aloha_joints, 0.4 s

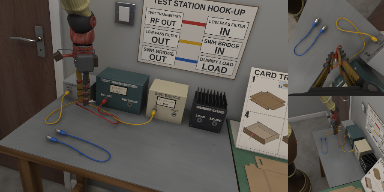R joints -3 28 31 89 -2 32 50, 607 31 96, 0 -2 -100, 70 71 -1, 13. Torso joints 315. Camera 21 -377 495, 85 27 -46, 35 -93 11
[-0.060, 0.486, 0.536, 1.562, -0.030, 0.551, 0.867, 0.10, 0.315]

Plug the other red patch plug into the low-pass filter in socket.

[-0.156, 0.593, 0.496, 1.436, 0.004, 0.609, 0.305, 0.00, 0.315]
